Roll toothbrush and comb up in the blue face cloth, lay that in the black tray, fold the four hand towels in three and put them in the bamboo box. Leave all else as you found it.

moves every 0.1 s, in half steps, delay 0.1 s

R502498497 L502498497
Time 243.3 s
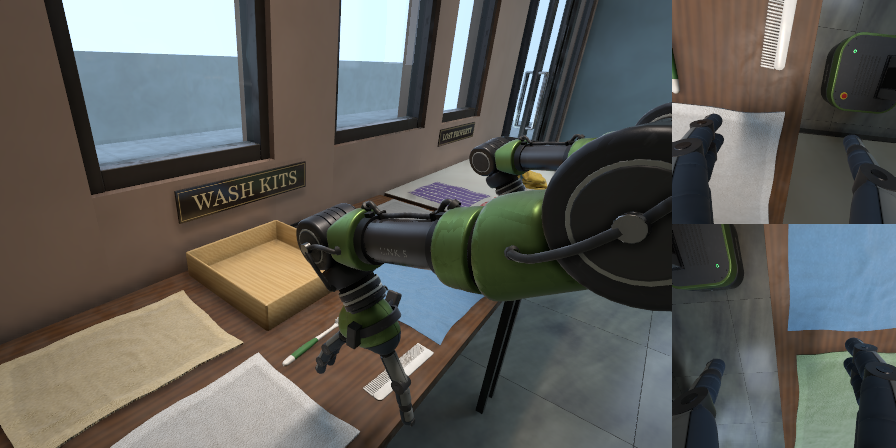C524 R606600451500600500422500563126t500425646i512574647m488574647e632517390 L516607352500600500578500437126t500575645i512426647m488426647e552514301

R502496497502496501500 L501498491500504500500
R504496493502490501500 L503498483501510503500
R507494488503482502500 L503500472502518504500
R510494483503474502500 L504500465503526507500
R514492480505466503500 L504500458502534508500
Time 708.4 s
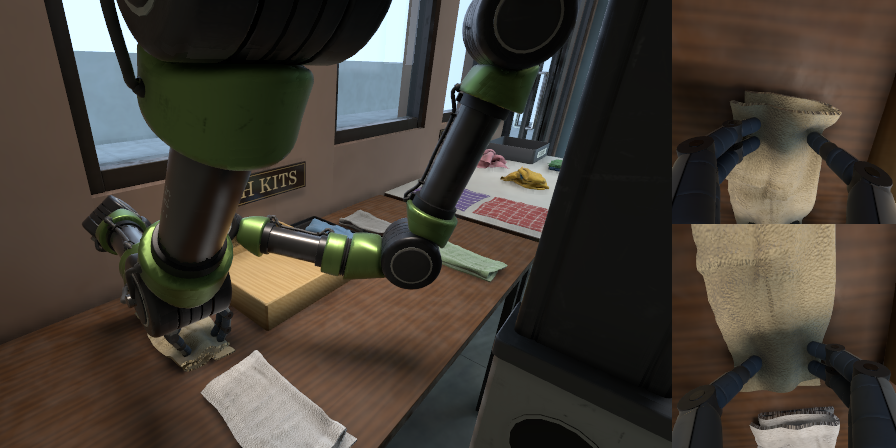C524 R439626394500600500568500573048t500468646i512532647m488533647e537573396 L410626422499600500569501573049t500533646i512467647m488467647e456561346

Rt500506500i500495500m500495500 Lt500495500i500505500m500505500
R503506499t500506500i500495500m500495500 Lt500495500i500505500m500506500
Rt500506500i500495500m500495500 L503504499t500495500i500505500
R503504499t500506500i500495500m500495500 Lt500495500i500505500m500506500
Rt500506500i500495500m500495500 Lt500495500i500505500m500506500
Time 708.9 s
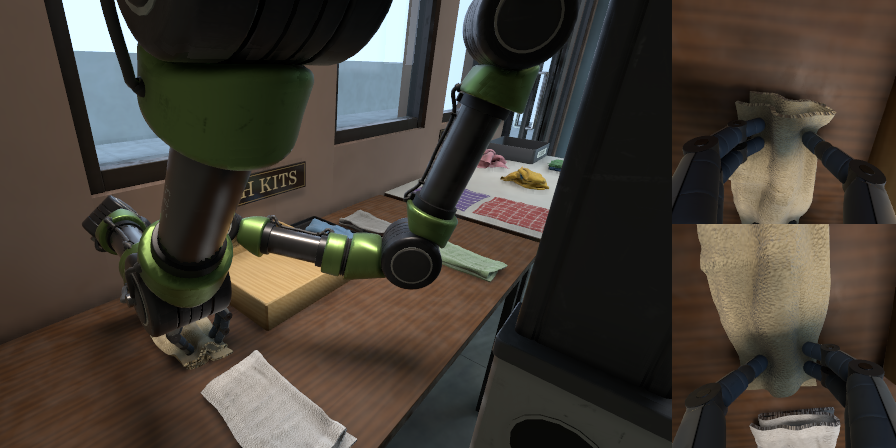C524 R439626394500600500568500573037t500474646i512528647m488528647e537573396 L410626422499600500569501573039t500528646i512472647m488472647e456561346

Rt500506500i500495500m500495500 Lt500495500i500505500m500506500
Rt500507499i500494500m500495500 Lt500495500i500505500m500506500
Rt500507499m500495500 Lt500495500i500505500m500506500
R503506499t500507499i500494500m500495500 Lt500494500i500505500m500506499
Rt500506500i500494500m500495500 Lt500494500i500505500m500507499
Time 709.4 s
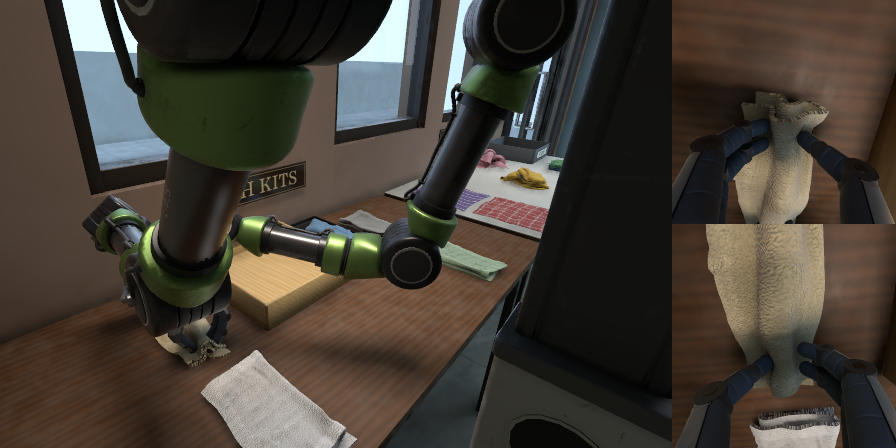C524 R439626394500600500568500573024t500481646i512523647m488523647e537573396 L410626422499600500569501573027t500522646i512478647m488478647e456561346

R503504499t500501500i500494500m500494500 Lt500494499i500505500
Ri500493499 Lt500493500i500505500m500506500
Ri500492499m500494499 Lt500498500i500505500m500506500
Ri500492499m500493499 L502506497i500506500
Li500506499m500507499
Ri500497499m500494499 Lt500499499i500507499m500508499
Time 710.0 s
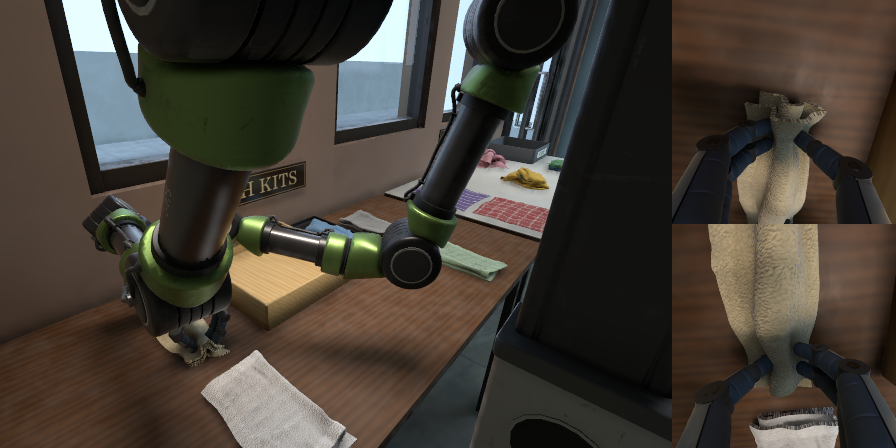C524 R439626394500600500568500573021t500480646i512518648m488520647e537573396 L410626422499600500569501573021t500519647i512481647m488481648e456561346

Ri500498499m500494499 L503504499i500507499m500505499
Rm500493499 Lm500502499
Rt500511496i500490497m500492497 L503506499i500506499
Rt500522490i500482493m500484493 Li500504499
Rt500531484i500475489m500477489 L503504499t500489496i500508497m500509497
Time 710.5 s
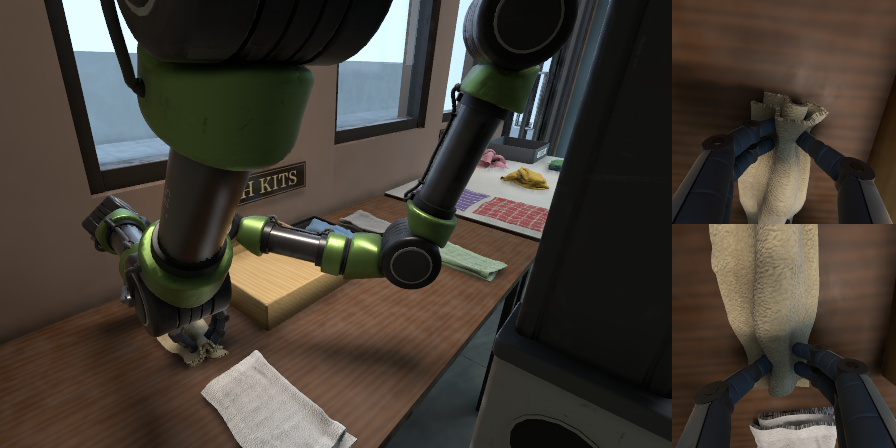C524 R439626394500600500568500573015t500483645i512515647m488516647e537573396 L410626422499600500569501573020t500521646i512485647m488483647e456561346

Ri500477489 Lt500478490i500517493m500518493
Rt500525487 Lt500470484i500524488m500525489
L503504499i500523489
Lt500475487
L501504498i500521490
hold
L501506498
hold
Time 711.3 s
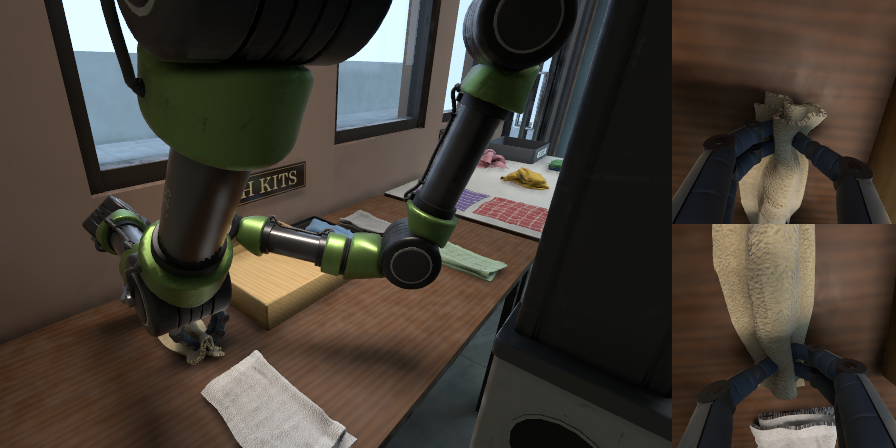C524 R439626394500600500568500573011t500486643i512514646m488515646e537573396 L410626422499600500569501573009t500515643i512488646m488489645e456561346

L503504499
Lm500519491
hold
hold
hold
L501506498
hold
L501504498
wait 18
R504490498 L501490498
R503474499 L503476499
R503458499499502502500 L503460499501500498500
R503448502 L504448500
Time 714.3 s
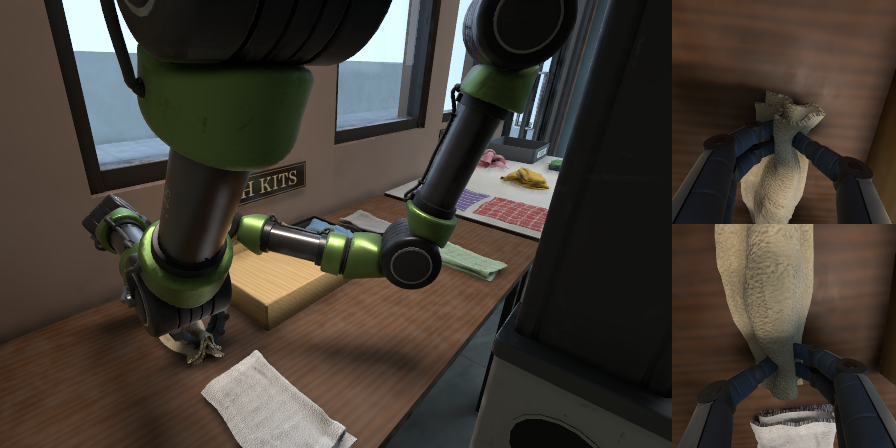C524 R440625394500600500568500573011t500487643i512514646m488515646e537574396 L410625422499600500569501573009t500514643i512488645m488489645e456561346

R509440505 L505440503
R510436511 L508436507
R511434516 L511434513
R513436522 L512434519501500498500
R519442527 L517440526
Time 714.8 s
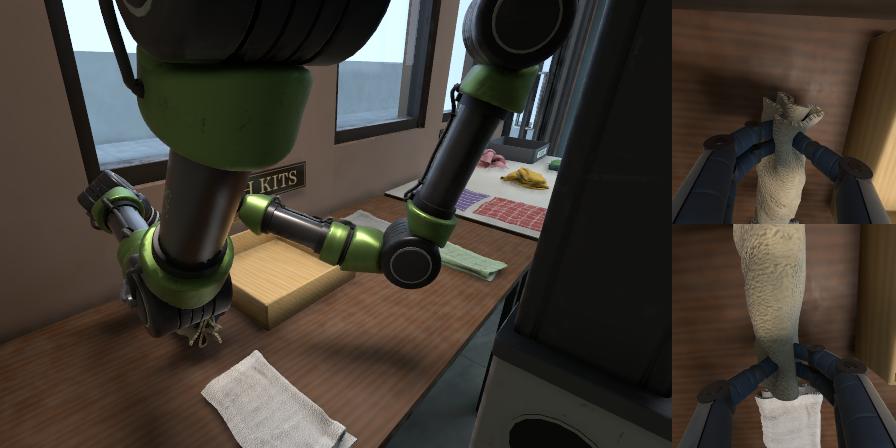C524 R441612396499600500569501572011t500487643i512514646m488515646e537574396 L411613424500600500569500573009t500514643i512488645m488489645e456561346

R523448535500498500500 L521446531500498500500
R530458543 L528456540
R535468551 L532464547500498500500
R539478556501498498500 L536474554501498498500
R540484559501496498500 L538482557501496498500
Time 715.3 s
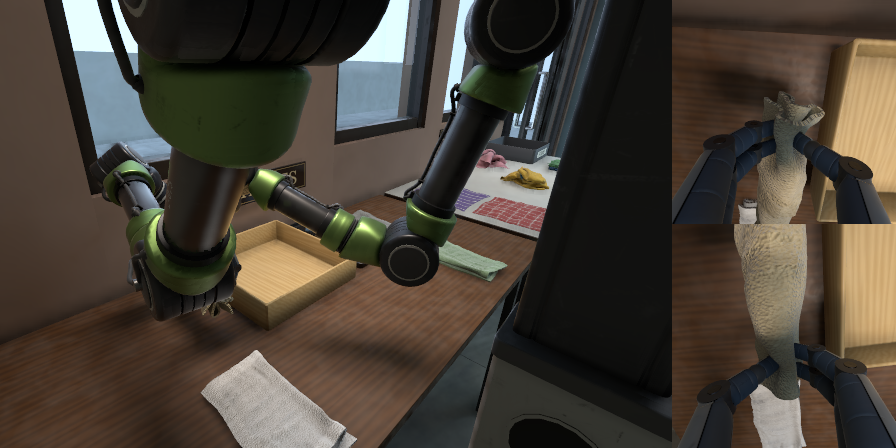C524 R446601404499600500569501573011t500487643i512514646m488515646e538574398 L415602431500600500568500573009t500514643i512488645m488489645e456559351

R541488560 L540488559
R542490562 L543490561
R545494562500498500500 L543494561502498501500
R545496562 L543496561502498501500
R546500560500496500500 L543500561
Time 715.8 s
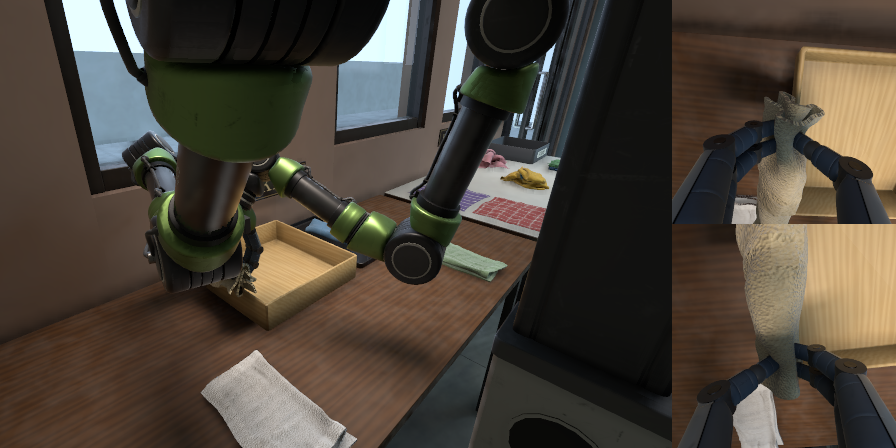C524 R454599418499600500567500574011t500487643i512514646m488515646e541574400 L424599445501600500567499574009t500514643i512488645m488489645e458554359

R545502562 L543500561500496500500
R543506561 L542504558
R541510557501498498500 L542508555
R538514550 L537514548503498499500
R534520544500498500500 L533518543
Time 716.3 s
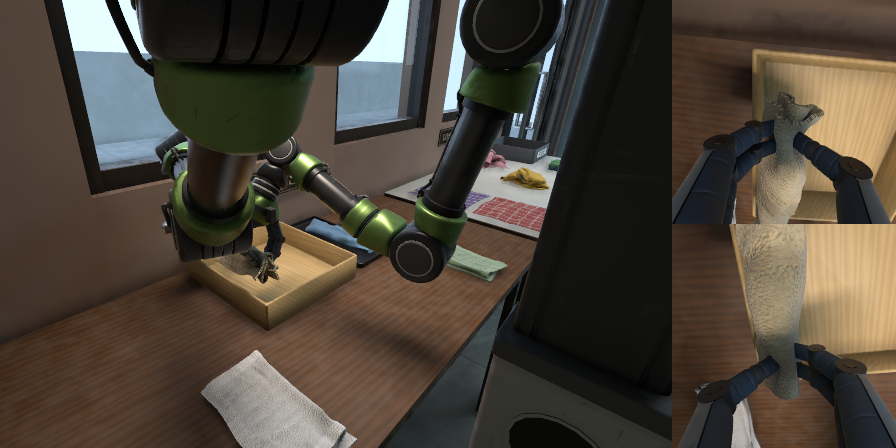C524 R464600431499600500566501575010t500487643i512514646m488515646e545575402 L433600458500600500566500576009t500514643i512488646m488489645e460548367

R528526535500498500500 L526524534
R523532528 L521530527
R517534519 L515534518
R511534513 L510534511
R506524506 L506522506
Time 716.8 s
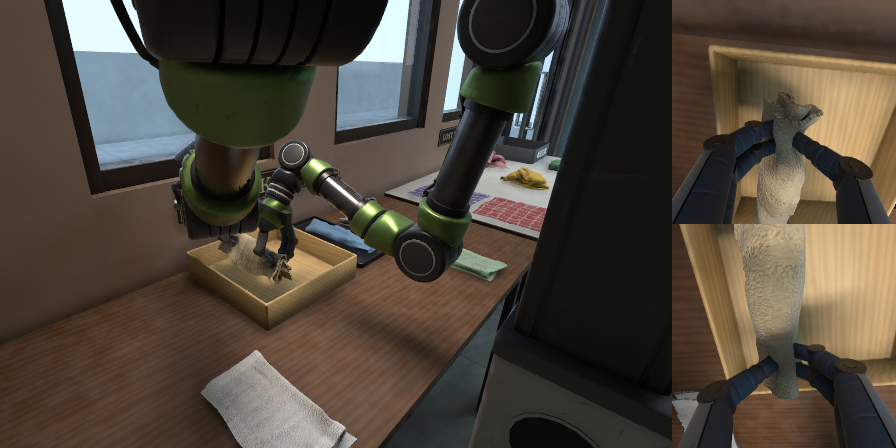C524 R470607440500600499565501576010t500487643i512514646m488515646e548575403 L439607466501600501565499576009t500514643i512488645m488489645e462543374

hold
L501500498
L500500496500498500500
hold
hold
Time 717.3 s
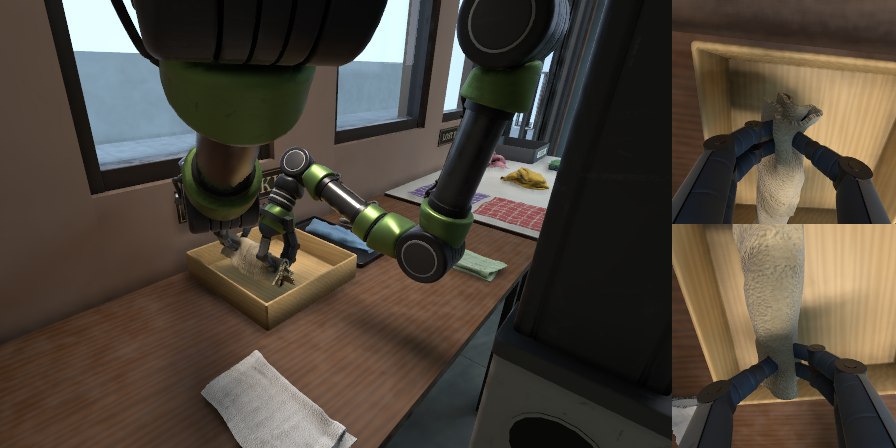C524 R470609440500600500565500576010t500487643i512514646m488515646e548575402 L439609467501600501565499576009t500514643i512488646m488489645e462542374

hold
hold
hold
L500496496
R499498497
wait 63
R499502495 L499502495
R498506492 L497506493500500500500
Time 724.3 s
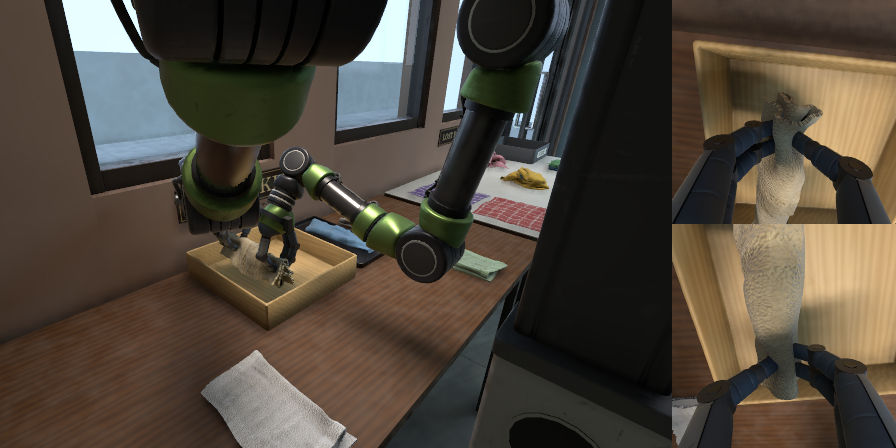C524 R470609440500600500565501576010t500487643i512514646m488515646e548575403 L439609467500600501565499576009t500514643i512488646m488489645e462542374

R496512491 L496512491
R496516491 L496514491
R496518491 L496518491499500502500
R496520491502498501500 L496520491
R496522491 L496520491
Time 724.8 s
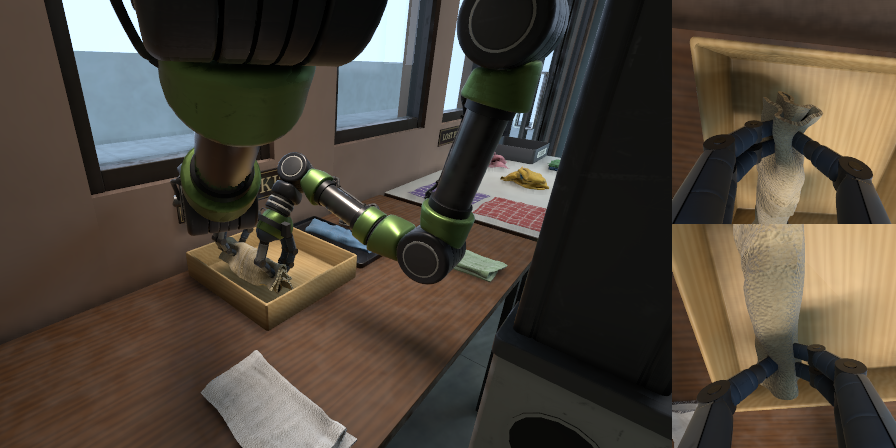C524 R469612439500600500565500576010t500487643i512514646m488515646e548575402 L438612466500600500565500576009t500514643i512488646m488489645e461543374

R497522493 L498520492
R501522498 L502522497
R503522502 L504522500
R507522504 L507522504
R508522507 L509520505
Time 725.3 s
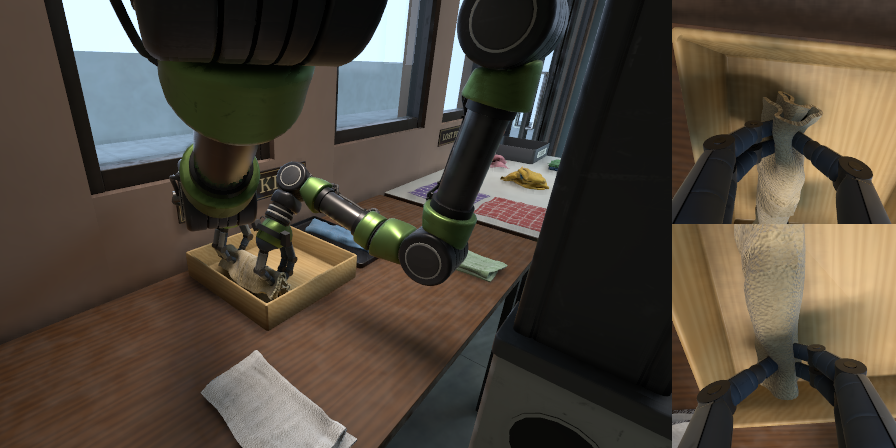C524 R469617439500600500565500576010t500487643i512514646m488515646e549576401 L438618465500600500565500576009t500514643i512488646m488489645e461541375

R508520507 L508518507
R509518505 L507516504
R505514503 L505514503
R503512502 L506510501
L503504499
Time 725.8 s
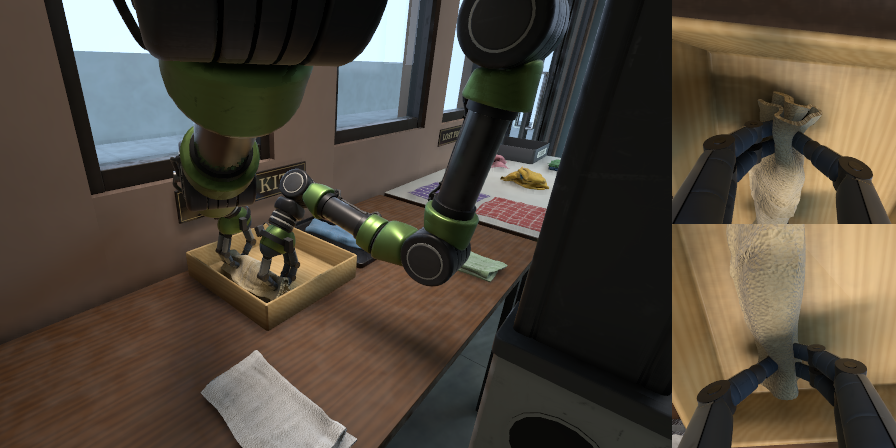C524 R470622440499600500565500576010t500487643i512514646m488515646e550576401 L439622467500600500565500576009t500514643i512488646m488489645e460534380

L502502497
R501500498
hold
hold
hold
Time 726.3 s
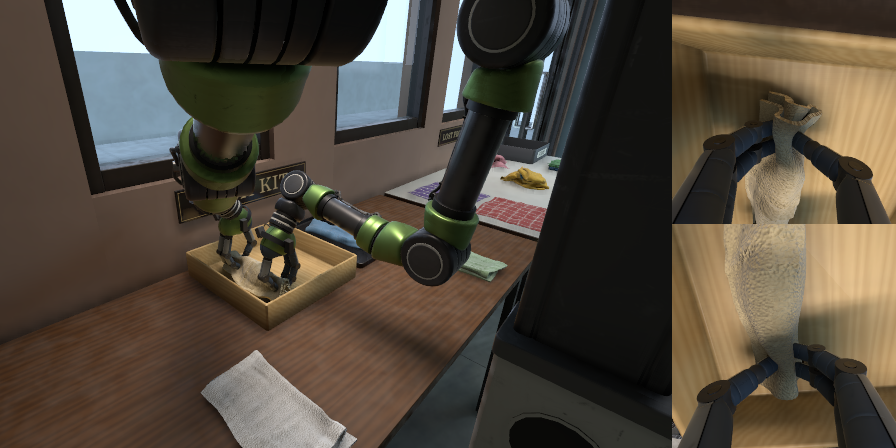C524 R471623441499600500565500576010t500487643i512514646m488515646e550576401 L439623468500600500565500576009t500514643i512488646m488489645e459532381

hold
L501496494
hold
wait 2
L503498495
hold
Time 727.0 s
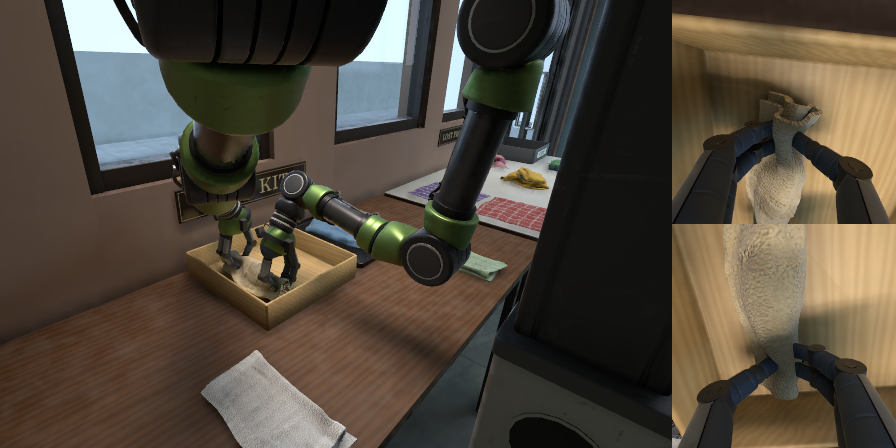C524 R471623441499600500565500576010t500487643i512514646m488515646e550576401 L440623467500600500565500576009t500514643i512488646m488489645e460534380

hold
hold
R501500498 L500498496
L500500496
R501502498 L500500496
hold
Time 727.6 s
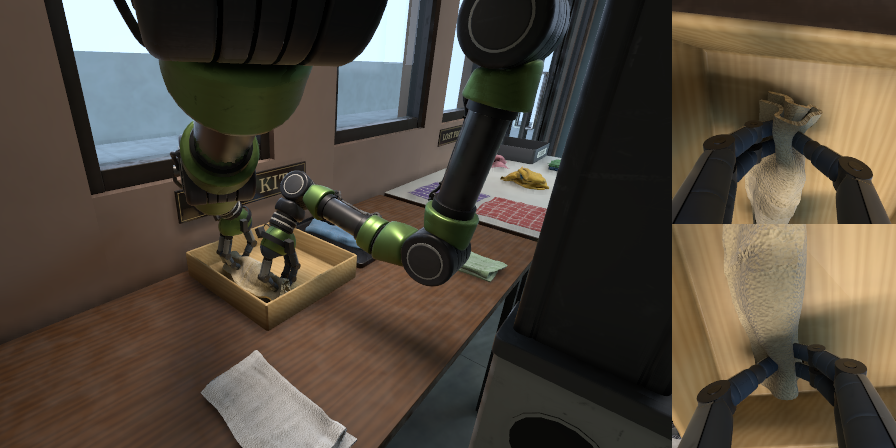C524 R471623441499600500565500576010t500487643i512514646m488515646e550576401 L440623467500600500565500576009t500514643i512488646m488489645e460534380

L502500497
hold
hold
L501500494
R499500497
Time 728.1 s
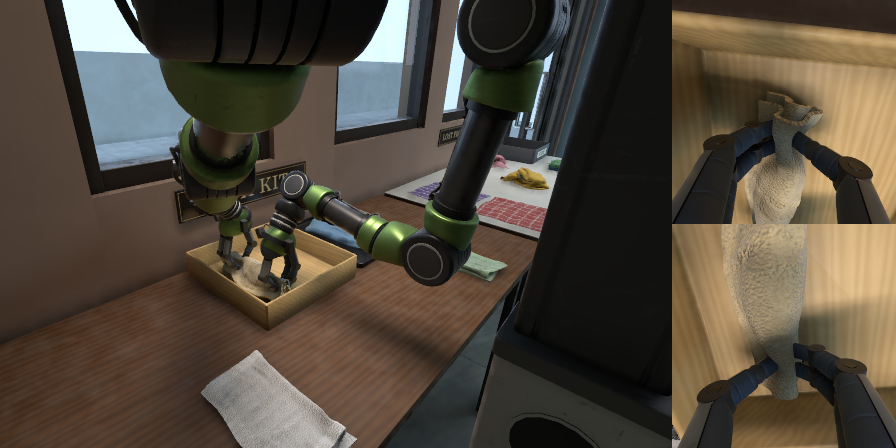C524 R471623441499600500565500576010t500487643i512514646m488515646e550576401 L440623467500600500565500576009t500514643i512488646m488489645e459532381

hold
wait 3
R501502498
L502500497
hold
L500500496
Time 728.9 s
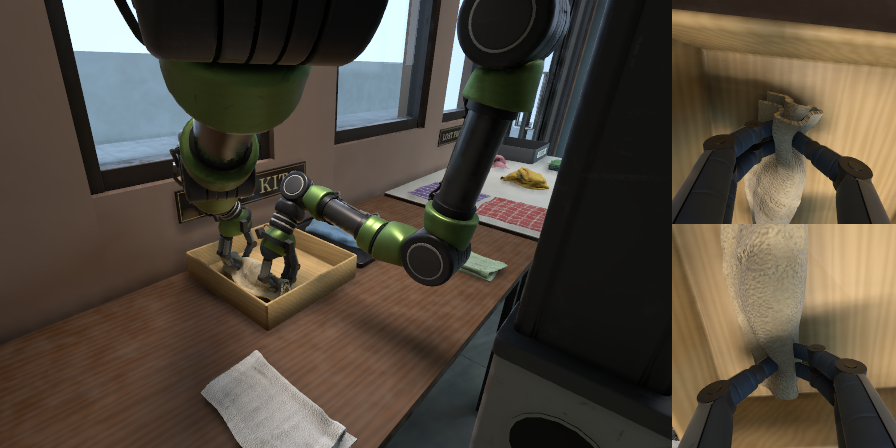C524 R471623441499600500565500576010t500487643i512514646m488515646e550576401 L440623467500600500565500576009t500514643i512488646m488489645e459532381

hold
L500500496
hold
hold
hold
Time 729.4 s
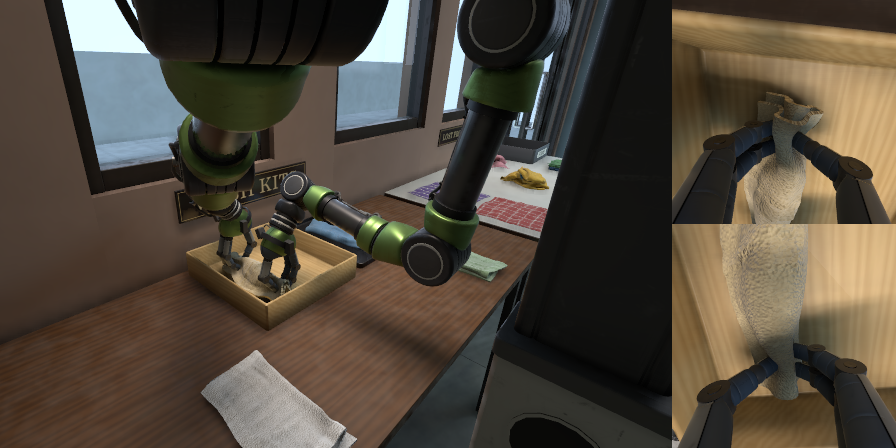C524 R471623441499600500565500576010t500487643i512514646m488515646e550576401 L440624467500600500565500576009t500514643i512488646m488489645e459530382

Ri500478490m500479491
Rt500515492i500486493m500487494 L501500494t500484492i500513494m500511495
Rt500494500i500506499m500506499 Lt500505500i500492500m500491500
Rt500475502i500523501m500522501 Lt500524502i500475501m500474501
Rt500471503i500526501m500526501 Lt500528502i500471501m500471501
Rt500471501i500526500m500524500 Lt500529501i500475500m500472500
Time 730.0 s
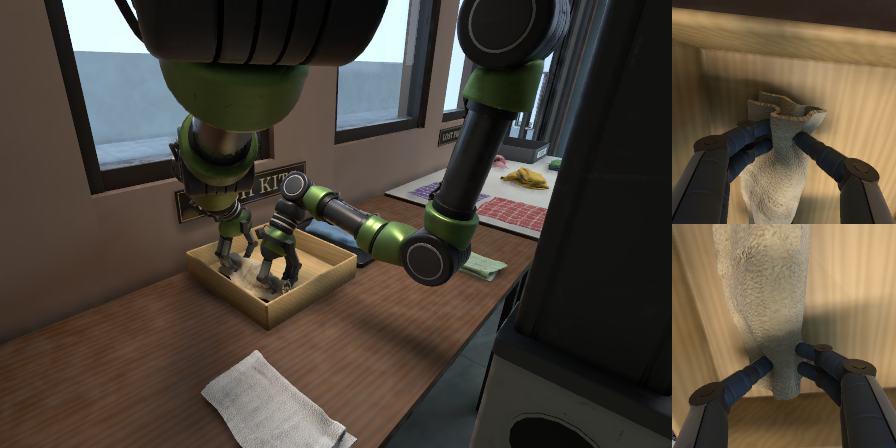C524 R471623441500600500565500576045t500469645i512531647m488531647e550576401 L440624467500600500565500576044t500531645i512470647m488470646e459531382

Rt500487500i500512500m500511500 Lt500520500i500484500m500483500
Rt500497500i500504500m500503500 Lt500513499i500490499m500490500
Rt500502500i500499500 Li500495499m500497500
R499500497 Lt500489500i500508500m500508500
L501500494t500474498i500519499m500518499
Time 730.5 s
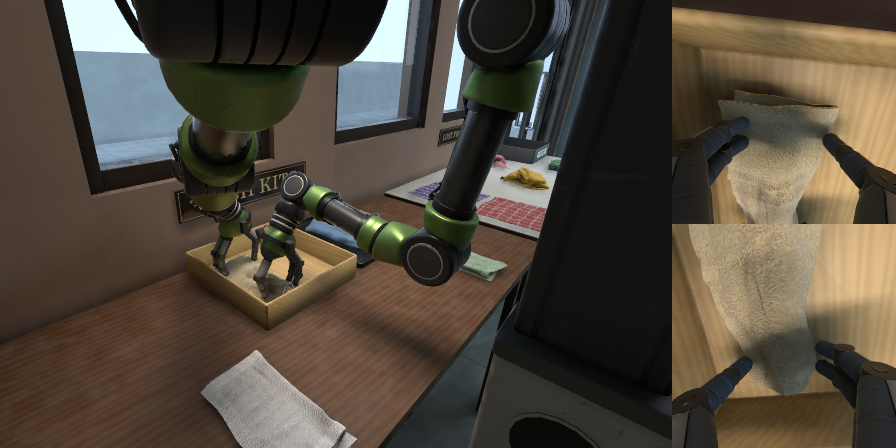C524 R471623441499600500565500576068t500457645i512542647m488542647e550576401 L440624467500600500565500576080t500552645i512455646m488454646e459531382

Rt500501500i500499500 Lt500464494i500527497m500526497
R501500498 L501500494t500470493i500524496m500524496
Lt500482496i500517497m500517497
Lt500495501i500508500m500509500
Lt500502503i500503501m500503501
